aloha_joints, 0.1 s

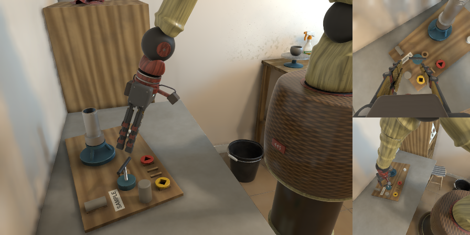R joints 7 24 30 96 -11 11 35, 665 -88 1051, 33 -8 -94, -51 -85 -11, 53. Torso joints 413. Base. Camera 751 545 1441, -30 -84 -46, -94 35 -2
[0.124, 0.415, 0.515, 1.676, -0.195, 0.188, 0.617, 0.40, 0.413, 0.000, 0.000, 0.000]

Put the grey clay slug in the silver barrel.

[0.091, 0.449, 0.500, 1.687, -0.139, 0.203, 0.424, 0.40, 0.413, 0.000, 0.000, 0.000]
